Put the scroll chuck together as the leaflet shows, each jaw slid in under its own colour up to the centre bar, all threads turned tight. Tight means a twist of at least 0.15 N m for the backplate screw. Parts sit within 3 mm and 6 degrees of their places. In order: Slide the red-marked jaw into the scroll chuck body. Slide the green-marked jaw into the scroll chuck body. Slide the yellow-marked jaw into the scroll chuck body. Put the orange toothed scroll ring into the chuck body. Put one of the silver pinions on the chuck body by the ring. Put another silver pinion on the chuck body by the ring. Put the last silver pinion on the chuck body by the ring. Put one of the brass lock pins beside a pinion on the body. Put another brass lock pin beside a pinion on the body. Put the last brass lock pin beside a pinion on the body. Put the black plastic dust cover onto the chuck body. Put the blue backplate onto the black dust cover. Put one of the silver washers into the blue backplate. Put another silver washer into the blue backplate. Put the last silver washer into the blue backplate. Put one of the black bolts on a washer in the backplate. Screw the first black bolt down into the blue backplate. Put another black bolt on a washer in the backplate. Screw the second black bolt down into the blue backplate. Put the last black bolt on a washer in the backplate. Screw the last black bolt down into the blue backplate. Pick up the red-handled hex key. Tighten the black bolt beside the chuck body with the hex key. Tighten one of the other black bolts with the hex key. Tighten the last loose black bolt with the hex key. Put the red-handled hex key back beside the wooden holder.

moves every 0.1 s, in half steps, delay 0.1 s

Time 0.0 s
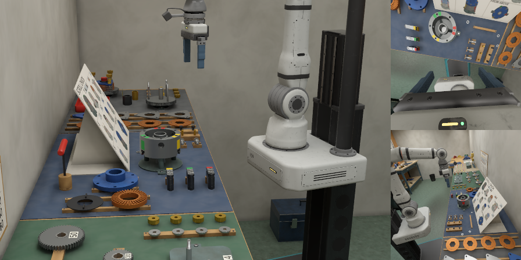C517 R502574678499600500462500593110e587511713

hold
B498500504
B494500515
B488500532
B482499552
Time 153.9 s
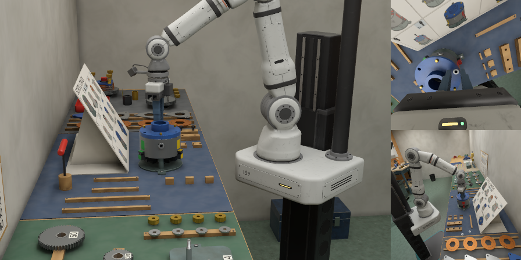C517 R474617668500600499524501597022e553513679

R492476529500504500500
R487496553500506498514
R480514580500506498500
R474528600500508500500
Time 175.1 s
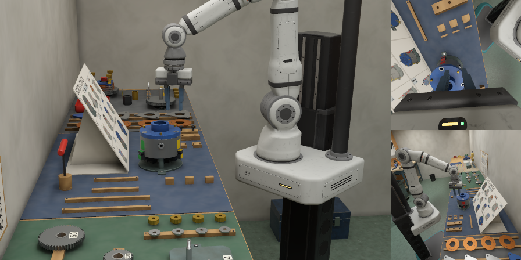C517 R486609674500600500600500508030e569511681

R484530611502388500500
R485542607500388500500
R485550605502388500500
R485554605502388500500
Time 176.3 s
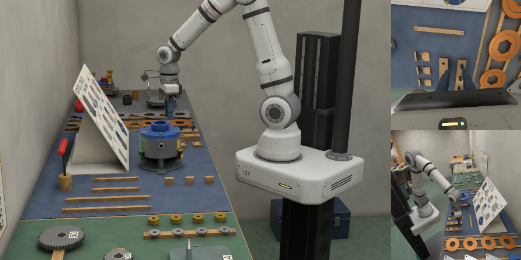C517 R478632728500600500468500595030e544516695

R496510518502490500500
R499504508
hold
R500500500500500500500
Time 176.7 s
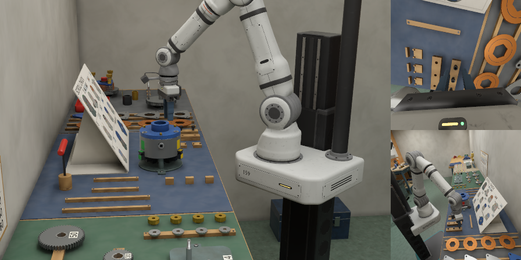C517 R478634731500600501461499592030e541517698

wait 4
R500508500500500500494
R500518498
R502530498498500502500
R500536498
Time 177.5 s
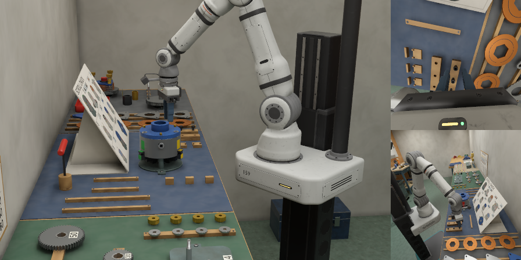C517 R478636731500600501461499592025e540518698

R502532500
R500522500
hold
R500502500
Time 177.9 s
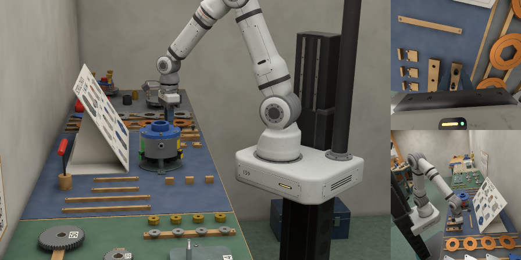C517 R478642731499600500461500592024e537519700

hold
R500500500500500500476
hold
hold
hold
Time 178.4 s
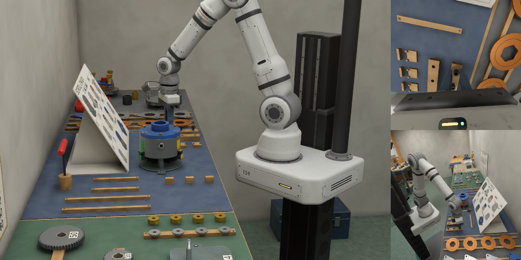C517 R478642731499600500461500592013e537519700

hold
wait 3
R500488500
R498478498500498500500
R497472490500490500500
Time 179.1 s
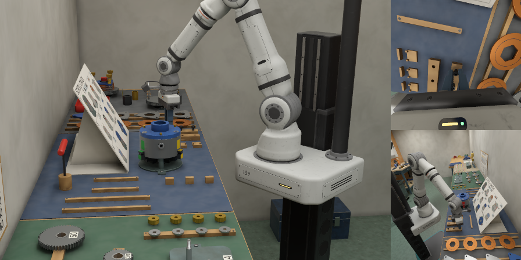C517 R478642731499600500461500592012e537519700

R497474477500480500500
R495474461500462500500
R491470442500444500500
R487464422500424500500
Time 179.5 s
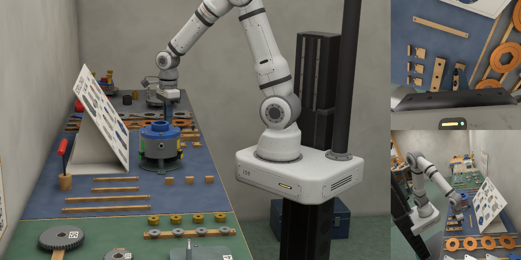C517 R477636727499600500449500586012e541517697

R485456407500410500500
R487452396498402500500
R485448391498396500500
R483448389498394500500
